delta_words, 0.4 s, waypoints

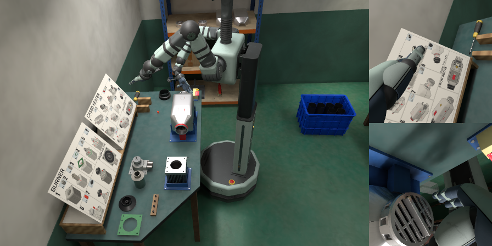R -88 1144 1548, -5 -5 -100, 66 75 -7, 81, tips 13 -19 99, 17 94 102, 3 99 100, -11 99 97. L -304 908 1291, 1 100 -1, 82 -1 -58, 22, tips 47 -87 62, 22 -119 84, 4 -126 89, -15 -121 82. Base. Camera 2060, -5 68 73, 100 7 0

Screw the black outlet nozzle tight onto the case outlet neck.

R right 1 up 4 away 3 tipaway 0 close 1t500500500i501503497m500501499r500500500 L right 0 open 1t500501500i500498497m500497496r500499500 B500500500
